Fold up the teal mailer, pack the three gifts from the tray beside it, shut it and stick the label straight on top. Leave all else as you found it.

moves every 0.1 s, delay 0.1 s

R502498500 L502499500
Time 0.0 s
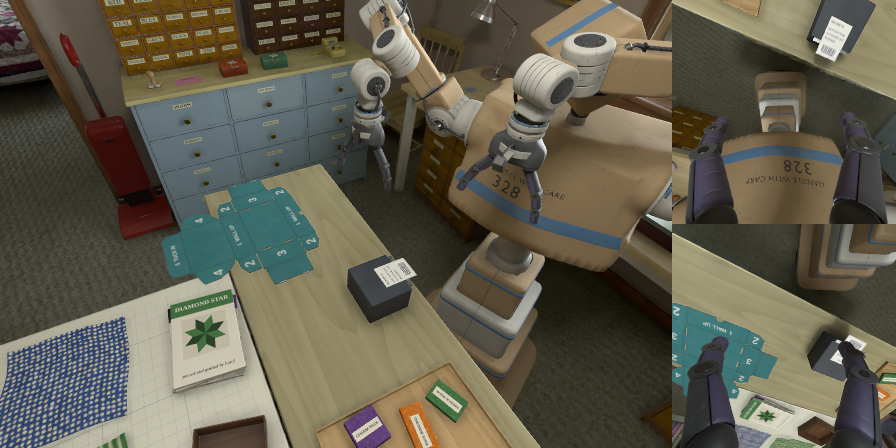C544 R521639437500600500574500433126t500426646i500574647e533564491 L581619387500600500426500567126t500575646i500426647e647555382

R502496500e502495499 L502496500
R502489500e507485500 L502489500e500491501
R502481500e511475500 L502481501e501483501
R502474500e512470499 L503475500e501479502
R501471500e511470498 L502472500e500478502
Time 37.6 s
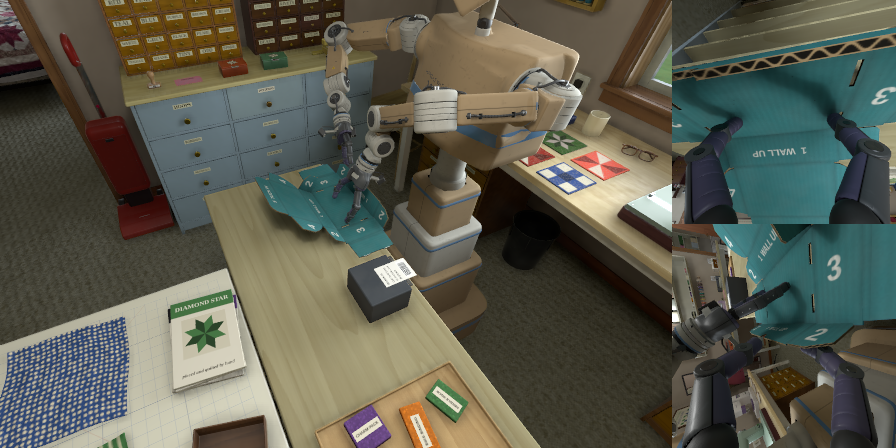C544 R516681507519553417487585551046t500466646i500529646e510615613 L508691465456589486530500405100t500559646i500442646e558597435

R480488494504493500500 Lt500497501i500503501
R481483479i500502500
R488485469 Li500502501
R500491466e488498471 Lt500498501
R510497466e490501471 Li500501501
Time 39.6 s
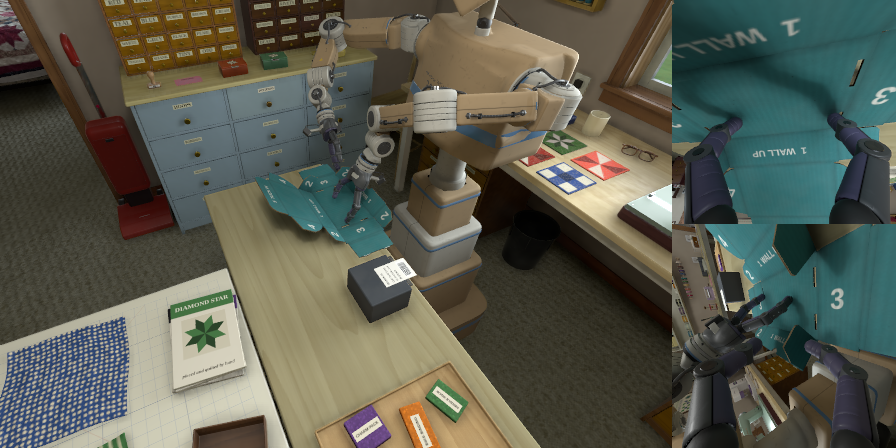C544 R505676503525557421499581558050t500466646i500533647e505610606 L508691465455588486530500405101t500559646i500442646e558597435

R481495510511514477500
R482495510511514477500
R482496510510514477500
R488496506506509485500
R497498502
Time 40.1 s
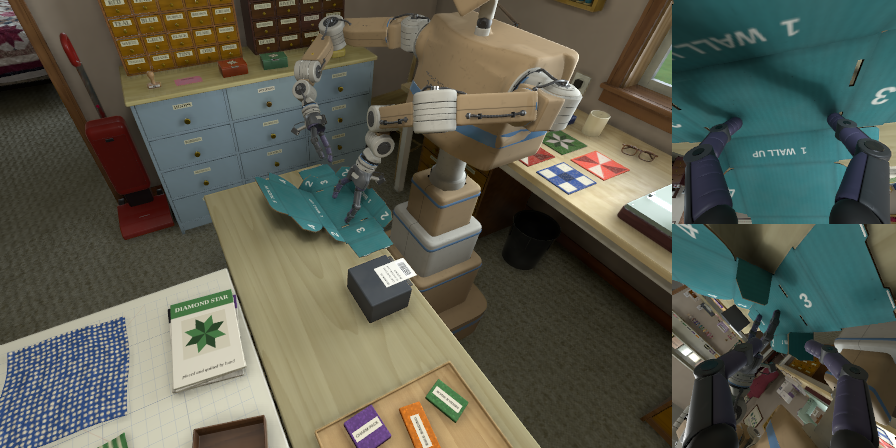C544 R495674509530558424543562565050t500466646i500533647e505609605 L508691465456589486530500405101t500559646i500442646e558597435

hold
hold
R500505496506508491500t500496500i500505500
R498511493512516482500t500484500i500517500e495502487
R497513491515519478500t500472500i500528500
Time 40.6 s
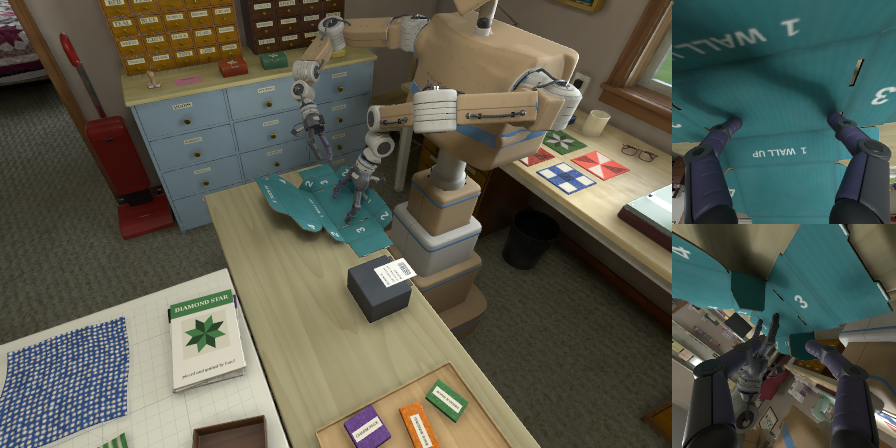C544 R495677507529560426559550564059t500461647i500537647e504610603 L508691465455588486530500405101t500559646i500442646e558597435

R497513491515519478500t500465499i500536500
R498514492515519477500t500463493i500538493
R499514491514519478500t500464484i500540484
R501516489512515483500t500470481i500532481
R503518487508510489500t500484487i500521486
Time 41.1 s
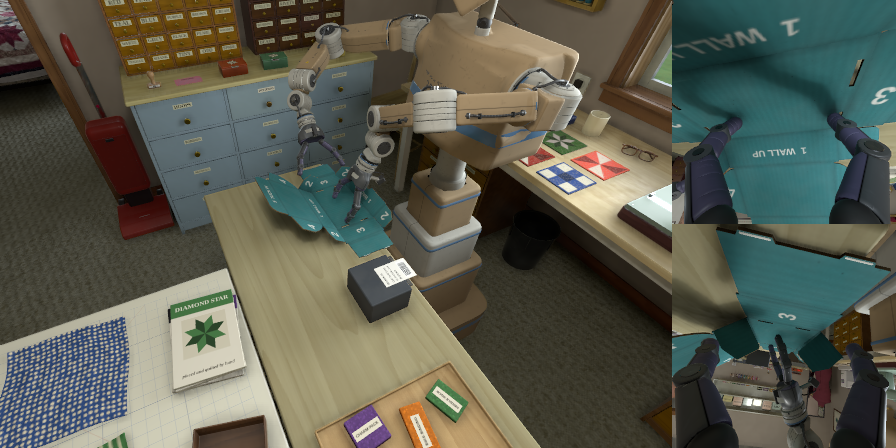C544 R493685503531566432588506547126t500407634i500592636e502614593 L508691465456589486530500405101t500559646i500442646e558597435

R506521485504505494500
R508522484t500497496i500504497
R509514483t500497497
R510506482
R509501482
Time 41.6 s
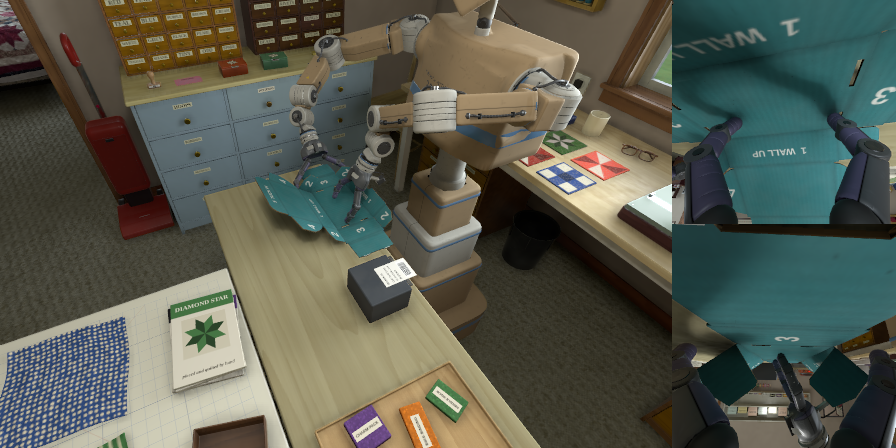C544 R496694495532567433590499543126t500399627i500601629e501620584 L508691465456589486530500405101t500559646i500442646e558597435

R509500483
R506500489
R503499496
hold
hold
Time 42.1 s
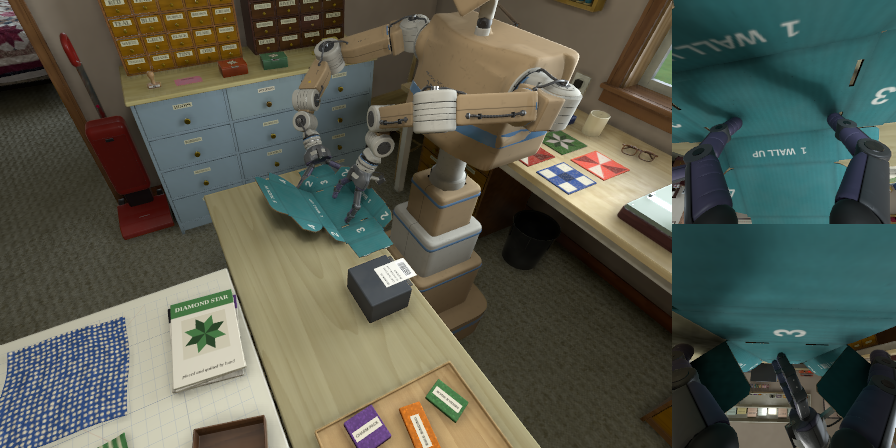C544 R499694490532567433590500543126t500398626i500601629e501621581 L508691465456589486530500405101t500559646i500442646e558597435

R501497499t500512510i500487508
R501494500499501500500
R502493500498501499500t500511509i500487508
R502494500497500499500t500510507i500503498
R502494499t500503502i500497502
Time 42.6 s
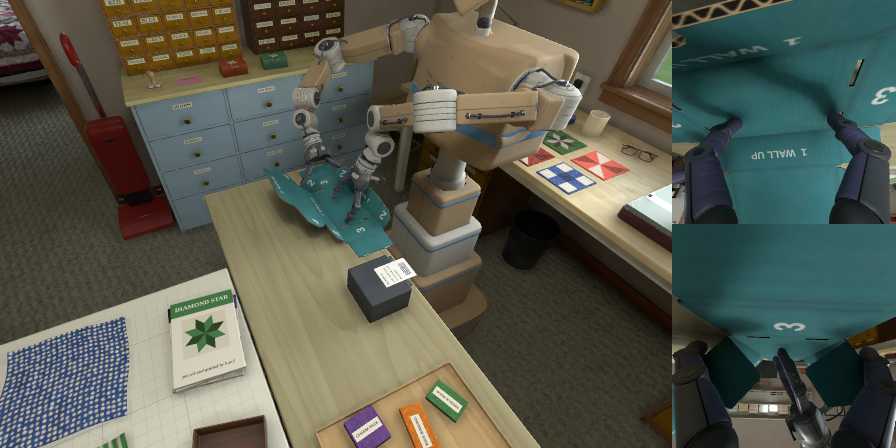C544 R498692490532565431591500542126t500409636i500592635e502621583 L508691465456589486530500405101t500559646i500442646e558597435

R503493499498500499500t500506503i500490506
R503493500498500498500t500507503i500480510
R502492500498499499500t500507503i500484508
R502492499498500499500t500511506i500484507
R502492498497500499500
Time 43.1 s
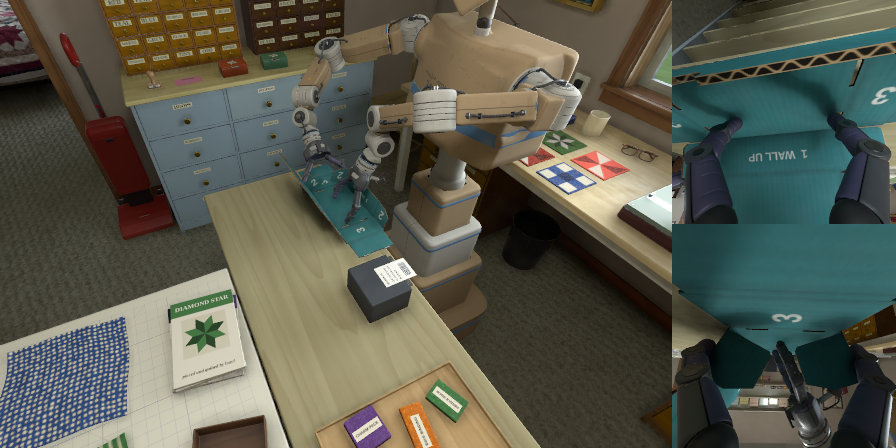C544 R499690491534562429591500542126t500417640i500580641e502621585 L508691465456589486530500405101t500559646i500442646e558597435

R501492499495501496500t500509505i500490504
R501491499494502494500t500518508i500481508
R501492500493502493500t500518508i500481508
R500492501493502493500t500516506i500481507
Rt500512503i500483505
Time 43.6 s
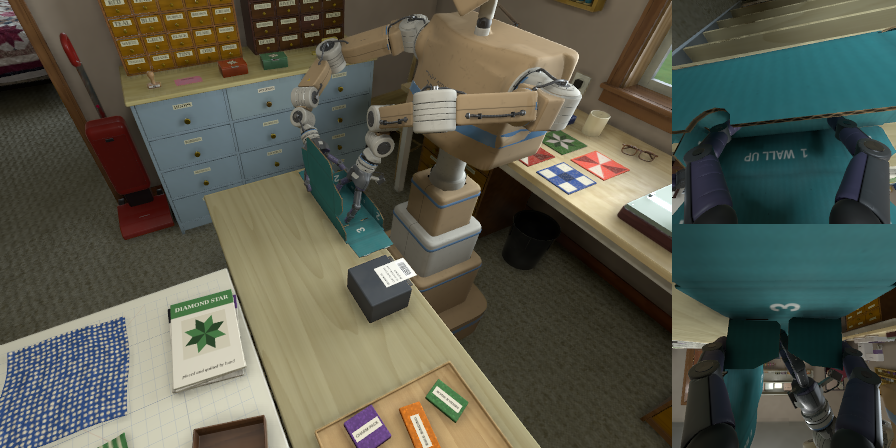C544 R499686492537550422592495540120t500432648i500568648e503624589 L508691465456589486530500405101t500559646i500442646e558597435

Ri500483504
Rt500512502i500482505
R501496498500500499500
Ri500481504
hold
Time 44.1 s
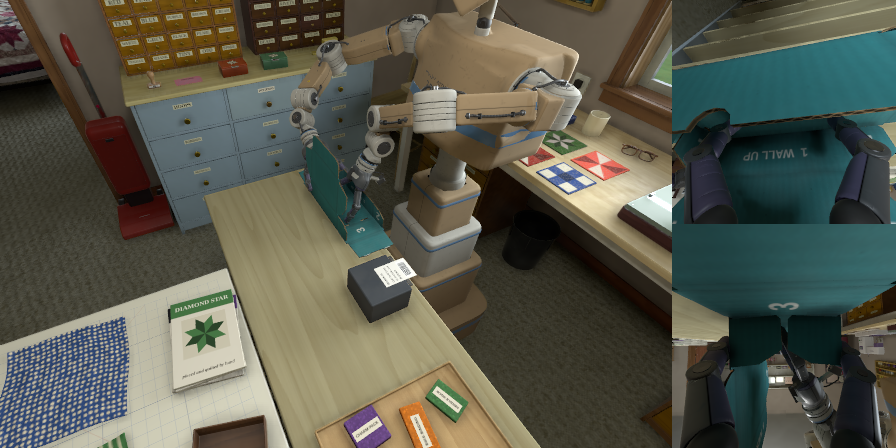C544 R498686492537549421592494540120t500433647i500569648e504624589 L508691465456589486530500405101t500559646i500442646e558597435

L505505500t500494500i500505501
R501498499 L507487500500503498500t500485501i500518502
R501500499 L510465500500505499500t500474500i500535499
L511452497500508501500t500469497i500544493e509463485
L513453493499512502500t500472495i500538490
L512467489499515504500t500511500i500486501
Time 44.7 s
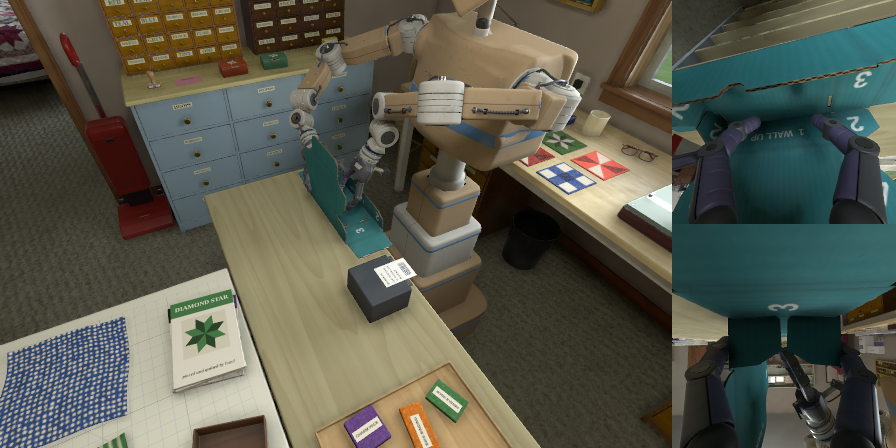C544 R498686491537548421592494540119t500432647i500568648e504625589 L511677464454588490521500402035t500530645i500478644e562584428

L507487492t500518502
Li500471505
hold
L502499501
L502499500500501500500
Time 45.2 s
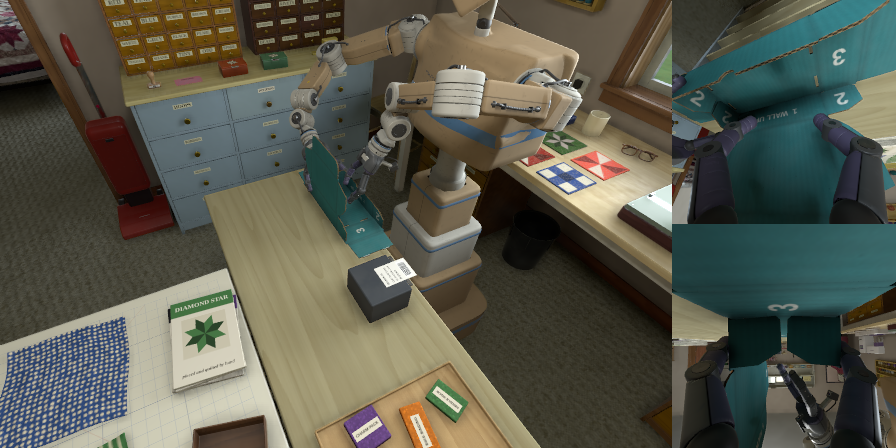C544 R498686491537549421592494540119t500432647i500568648e504625589 L513672462451587495511500401069t500543646i500458647e564581423

hold
hold
R502499500500500500500 L507494491500510503500
R503499501 L512490482501520507500
L512488473502525509500
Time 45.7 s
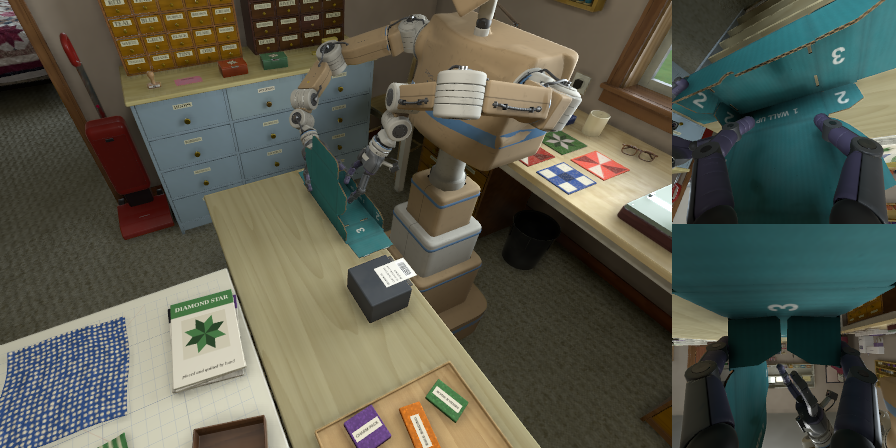C544 R498686491537548421592494540119t500432647i500568648e504625589 L515670460448586500500500400070t500544646i500457646e569581414

L506489469501527509500
L494493471501523506500
L488497473501519505500
L507502476502521505500e539515468
L533507477504526506500e552519465
